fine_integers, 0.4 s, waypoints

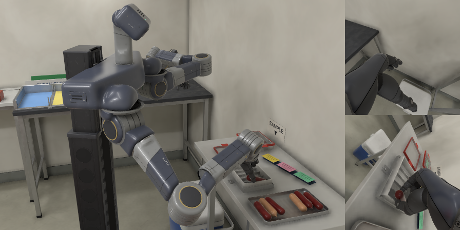R 491 -7 49, 38 11 -92, -33 94 -3, 10, tips 15 29 124, 15 62 126, 7 45 63, -10 43 56, -22 42 51. L 165 626 201, 45 -30 -84, -37 -92 13, 96, tips 15 12 123, 21 -106 124, 4 -106 125, -13 -107 122, -28 -104 102. Base. Camera 361 -1078 694, -14 92 -36, 99 14 -1
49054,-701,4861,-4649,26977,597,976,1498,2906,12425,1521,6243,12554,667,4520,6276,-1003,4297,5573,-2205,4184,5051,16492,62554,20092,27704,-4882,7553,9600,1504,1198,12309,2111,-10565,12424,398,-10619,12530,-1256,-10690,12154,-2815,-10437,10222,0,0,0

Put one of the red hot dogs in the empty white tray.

49047,-693,4891,-4651,26971,594,1468,1487,2530,12431,1499,6605,12575,662,4475,6277,-1015,4320,5564,-2168,4186,5041,16484,62556,20095,27722,-4888,7534,9600,1501,1195,12310,2112,-10563,12425,398,-10616,12531,-1257,-10691,12154,-2816,-10435,10223,14,2,3
